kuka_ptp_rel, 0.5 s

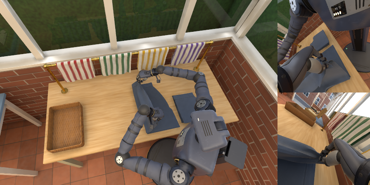R joints 42 67 -43 96 91 -36 -20, 605 -330 133, 32 20 -93, 78 50 37, 0, tips 17 35 125, 21 51 126, 6 50 126, -13 47 121, -27 49 109. L joints 73 13 -63 110 105 -89 -37, 314 -60 215, 0 1 -100, 70 71 1, 0, tips 16 -37 125, 22 -51 126, 9 -52 126, -13 -48 122, -27 -49 109. Torso joints 659. Base. Camera 270 354 1273, 22 -45 -87, -87 -49 3

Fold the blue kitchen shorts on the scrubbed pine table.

R: PTP_REL {A1 -11.26, A2 4.20, A3 6.52, A4 -0.72, A5 19.21, A6 3.48, A7 -21.81}
L: PTP_REL {A1 -2.84, A2 -6.62, A3 -6.02, A4 2.17, A5 -6.52, A6 4.66, A7 4.11}
